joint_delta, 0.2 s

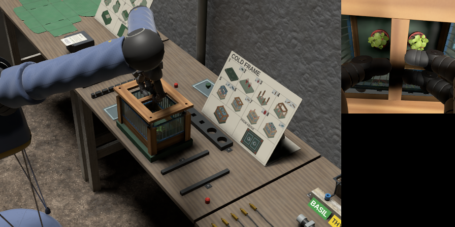R joints 129 46 -125 123 -72 19 72, 634 -275 974, 0 -1 -100, -1 100 -1, 14, tips 0 -20 158, 15 17 159, -15 16 160. Torso joints 595. Base. Camera -245 -1785 2237, 43 67 -61, 84 -54 -1

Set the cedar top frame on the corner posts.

R495513502506510489500486t500511495i500491496m500491495 B500500500
